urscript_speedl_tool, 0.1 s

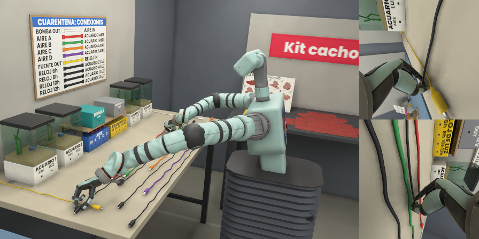R -7 669 1871, 17 73 66, -97 -1 26, 6, tips 12 26 104, 13 52 105, 5 37 62. L -309 670 1021, -16 74 -65, 97 0 -24, 6, tips 13 -26 104, 13 -52 105, 5 -37 62. Base. Camera 1501, 2 30 95, 100 -7 0

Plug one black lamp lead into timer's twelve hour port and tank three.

speedl(in_tool([0.000, 0.000, 0.000, 0.00, 0.00, 0.00]), a=5) # right
rq_move(248) # right
set_thumb([0.005, 0.021, -0.012]) # right
set_index([0.003, -0.023, -0.012]) # right
set_middle([0.000, 0.010, -0.012]) # right
speedl(in_tool([0.000, 0.000, 0.000, 0.00, 0.00, 0.00]), a=5) # left
rq_move(247) # left
set_thumb([-0.004, -0.021, -0.011]) # left
set_index([0.003, 0.026, -0.012]) # left
set_middle([0.000, 0.000, 0.000]) # left
set_base([0.000, 0.000, 0.00])
